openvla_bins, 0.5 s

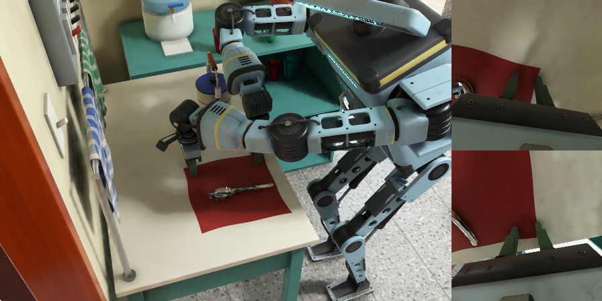R 97 15 1429, 3 72 69, -25 -66 71, 34. L -104 54 1396, 3 73 69, -27 -65 71, 33. Base. Camera 1145, -3 -72 -69

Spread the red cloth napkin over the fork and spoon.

128 131 131 128 128 128 80 128 132 132 128 128 128 76 128 128 128
